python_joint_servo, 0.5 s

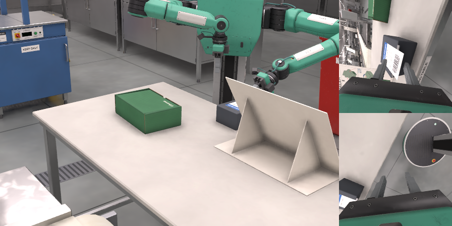R joints 105 21 -101 124 -82 78 12, 393 -14 150, 1 0 -100, -100 1 -1, 50. L joints 88 56 -114 120 12 -25 -15, 604 146 84, 66 -57 -50, -38 32 -87, 44. Torso joints 601. Base. Camera 2431 200 759, -90 -20 -38, -22 98 1
right.servo_j([1.827, 0.363, -1.759, 2.171, -1.433, 1.363, 0.209])
right.gripper.move(0.050)
left.servo_j([1.545, 0.975, -1.983, 2.089, 0.216, -0.434, -0.255])
left.gripper.move(0.044)
torso.move(0.601)
base.move(0.000, 0.000, 0.000)

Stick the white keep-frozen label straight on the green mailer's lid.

right.servo_j([1.806, 0.596, -1.791, 2.115, -1.424, 1.388, 0.090])
right.gripper.move(0.000)
left.servo_j([1.533, 0.977, -1.973, 2.089, 0.201, -0.435, -0.251])
left.gripper.move(0.000)
